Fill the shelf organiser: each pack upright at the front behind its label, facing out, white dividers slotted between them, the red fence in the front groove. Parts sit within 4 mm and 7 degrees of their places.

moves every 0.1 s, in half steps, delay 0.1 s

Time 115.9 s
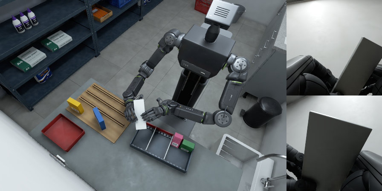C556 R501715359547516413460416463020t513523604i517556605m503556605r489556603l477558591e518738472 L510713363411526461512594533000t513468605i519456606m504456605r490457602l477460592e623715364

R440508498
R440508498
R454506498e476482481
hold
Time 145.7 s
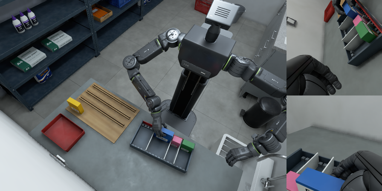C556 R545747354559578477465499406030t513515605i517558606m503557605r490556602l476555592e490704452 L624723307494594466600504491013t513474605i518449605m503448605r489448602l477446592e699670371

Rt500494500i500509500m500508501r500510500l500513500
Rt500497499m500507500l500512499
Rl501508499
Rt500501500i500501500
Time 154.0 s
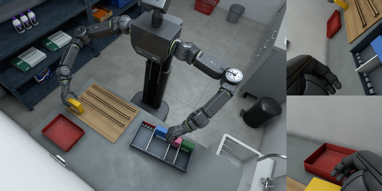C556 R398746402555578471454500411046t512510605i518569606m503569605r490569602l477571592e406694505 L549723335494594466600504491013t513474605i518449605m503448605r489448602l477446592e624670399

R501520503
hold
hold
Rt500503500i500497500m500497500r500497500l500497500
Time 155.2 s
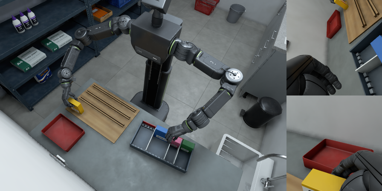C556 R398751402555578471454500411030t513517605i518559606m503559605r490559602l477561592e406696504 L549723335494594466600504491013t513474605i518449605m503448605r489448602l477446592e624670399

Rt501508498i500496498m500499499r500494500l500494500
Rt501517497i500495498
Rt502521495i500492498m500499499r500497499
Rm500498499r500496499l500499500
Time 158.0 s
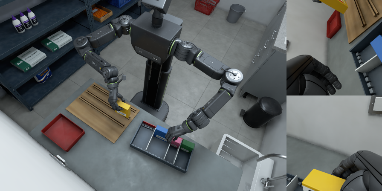C556 R486713376558578476462500408027t512518604i517557606m503558605r489556603l477555592e417686463 L549723334494594466600504492013t513474605i518449605m503448605r489448602l477446592e624670399

R638492462498496499500e587506404
R638496462e593506411
R631502466498496499500e598506418
R618506470e593506432
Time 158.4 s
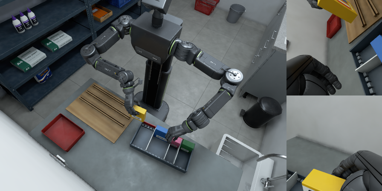C556 R506712370559578477463500407027t512518604i517557606m503558605r489556603l477555592e428686452 L549723334494594466600504492013t513474605i518449605m503448605r489448602l477446592e624670399

R586520480
R553530490500498500500
R522528496i501491498l499499500
R506516501
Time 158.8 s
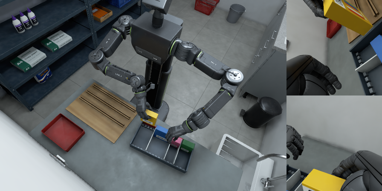C556 R520716366559578478465500406027t512518604i517557606m503558605r489556603l477555592e440688443 L549723334494594466600504492013t513474605i518449605m503448605r489448602l477446592e624670399

hold
hold
hold
hold
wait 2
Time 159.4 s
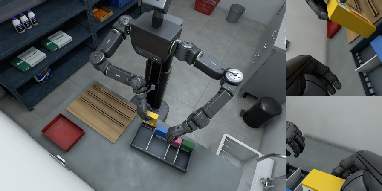C556 R521717366559578478465500406027t512518604i518557606m503558605r489556603l477555592e441689442 L549723334494594466600504492013t513474605i518449605m503448605r489448602l477446592e624670399

R495498504r501495498l501498499
hold
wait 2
Rr500497499l500499500
hold
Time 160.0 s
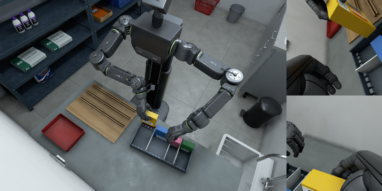C556 R520717366559578478465500406027t512517604i518557606m503557605r490556602l477555591e441689443 L549723334494594466600504491013t513474605i518449605m503448605r489448602l477446592e624670399

hold
R500504500497502501500
R499512497495504502500
R501530498496504503500
R503548499498502504500
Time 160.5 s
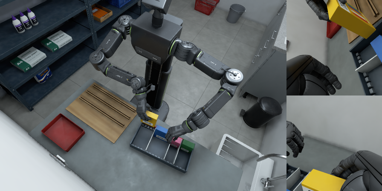C556 R520718365559578477464499407027t512517604i518557606m503557605r490556602l477555592e442690443 L549723334494594466600504491013t513474605i518449605m503448605r489448602l477446592e624670399

R504562500502500505500
R504566502502500505500e519526499
R504560502502500505500
R504552502
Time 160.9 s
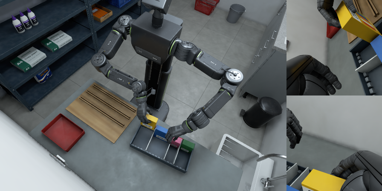C556 R521727365556579476463498407027t512517604i518557606m503557605r490556602l477555592e444695443 L549723334494594466600504491013t513474605i518449605m503448605r489448602l477446592e624670399

R501540503501500503500
R501530503
R501518503
R504510502
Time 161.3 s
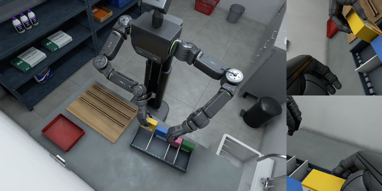C556 R521735365555580477464498407027t512517604i518557606m503557605r490556602l477555592e445698444 L549723334494594466600504491013t513474605i518449605m503448605r489448602l477446592e624670399

R504504502
R501502503
R499506502
R498512504
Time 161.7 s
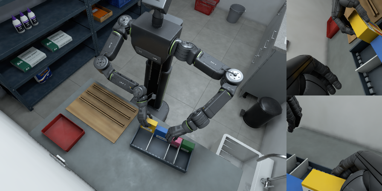C556 R522737364555580477464498407027t512517604i518557606m503557605r490556602l477555592e446699444 L549723334494594466600504491013t513474605i518449605m503448605r489448602l477446592e624670399

R494520506497500496500
R489524508495500493500
R487528507496500491500
R489530508496500491500e494522515
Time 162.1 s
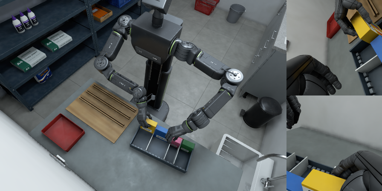C556 R521740364556579476464498407027t512517604i518557606m503557605r490556602l477555592e446701445 L549723334494594466600504491013t513474605i518449605m503448605r489448602l477446592e624670399

R493534505
R497540505
R501538507
R503532511
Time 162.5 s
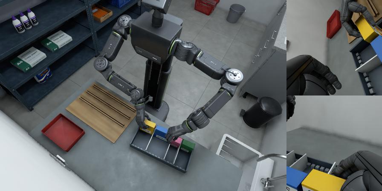C556 R520745365559577475464498407027t512517604i518557606m503557605r490556602l477555592e445705447 L549723334494594466600504491013t513474605i518449605m503448605r489448602l477446592e624669399

R502522510
R501518507
hold
hold
